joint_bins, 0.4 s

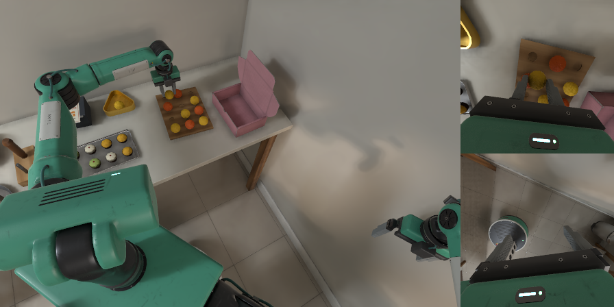R joints 1 109 10 106 111 -94 18, 448 -530 1122, 0 0 -100, 0 -100 0, 110. L joints 86 52 -89 76 -92 87 -102, 682 421 925, 1 -1 -100, 81 -58 1, 39. Torso joints 604. Base. Camera 79 -161 1785, 48 19 -86, 50 -86 9

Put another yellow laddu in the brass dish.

128 128 128 128 128 128 128 255 124 163 131 142 128 127 107 87 128 128 128 128
